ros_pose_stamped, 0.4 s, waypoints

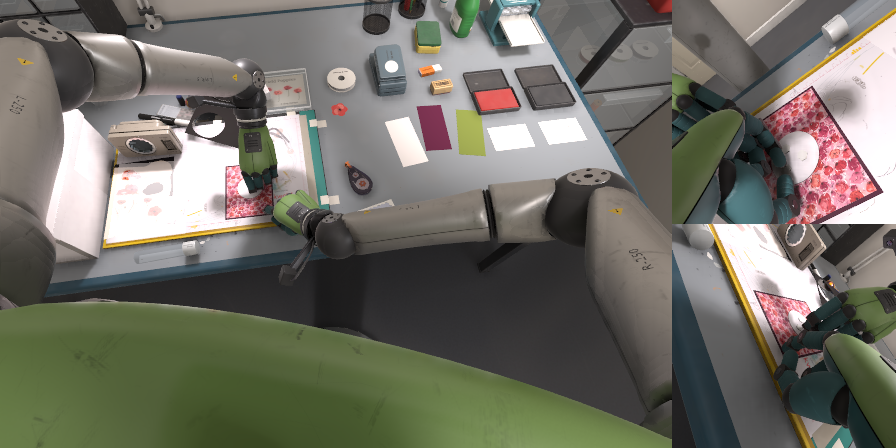R 370 175 -1, 17 10 -98, 46 87 17, 0, tips 32 78 94, 29 110 121, 6 40 64, -10 38 59, -22 37 55. L 457 287 2, -5 4 -100, 93 36 -3, 1, tips 17 -35 106, 19 -59 107, 6 -44 74, -10 -40 66, -21 -39 59. Camera 107 14 681, 39 9 -92, 23 -97 0
right_pose: {position: {x: 0.3703, y: 0.1755, z: -0.0006}, orientation: {x: 0.242, y: 0.965, z: 0.072, w: 0.071}}
right_gripper: {position: 0.0000}
right_thumb: {thumb_x: 0.0323, thumb_y: 0.0783, thumb_z: 0.0942}
right_index: {index_x: 0.0286, index_y: 0.1097, index_z: 0.1213}
right_middle: {middle_x: 0.0057, middle_y: 0.0402, middle_z: 0.0636}
right_ring: {ring_x: -0.0100, ring_y: 0.0379, ring_z: 0.0590}
right_little: {little_x: -0.0223, little_y: 0.0374, little_z: 0.0550}
left_pose: {position: {x: 0.4573, y: 0.2873, z: 0.0024}, orientation: {x: -0.565, y: -0.824, z: -0.005, w: 0.031}}
left_gripper: {position: 0.0014}
left_thumb: {thumb_x: 0.0172, thumb_y: -0.0349, thumb_z: 0.1061}
left_index: {index_x: 0.0186, index_y: -0.0589, index_z: 0.1075}
left_middle: {middle_x: 0.0061, middle_y: -0.0437, middle_z: 0.0738}
left_ring: {ring_x: -0.0096, ring_y: -0.0403, ring_z: 0.0663}
left_little: {little_x: -0.0214, little_y: -0.0394, little_z: 0.0593}

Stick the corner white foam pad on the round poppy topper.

right_pose: {position: {x: 0.3704, y: 0.1754, z: -0.0013}, orientation: {x: 0.242, y: 0.965, z: 0.070, w: 0.071}}
right_thumb: {thumb_x: 0.0323, thumb_y: 0.0782, thumb_z: 0.0941}
right_index: {index_x: 0.0286, index_y: 0.1087, index_z: 0.1214}
right_middle: {middle_x: 0.0057, middle_y: 0.0402, middle_z: 0.0635}
right_ring: {ring_x: -0.0100, ring_y: 0.0380, ring_z: 0.0590}
right_little: {little_x: -0.0217, little_y: 0.0377, little_z: 0.0557}
left_pose: {position: {x: 0.4632, y: 0.2898, z: 0.0000}, orientation: {x: -0.565, y: -0.824, z: -0.005, w: 0.032}}
left_gripper: {position: 0.0008}
left_thumb: {thumb_x: 0.0173, thumb_y: -0.0350, thumb_z: 0.1061}
left_index: {index_x: 0.0186, index_y: -0.0588, index_z: 0.1073}
left_middle: {middle_x: 0.0060, middle_y: -0.0439, middle_z: 0.0731}
left_ring: {ring_x: -0.0096, ring_y: -0.0403, ring_z: 0.0665}
left_little: {little_x: -0.0212, little_y: -0.0394, little_z: 0.0594}
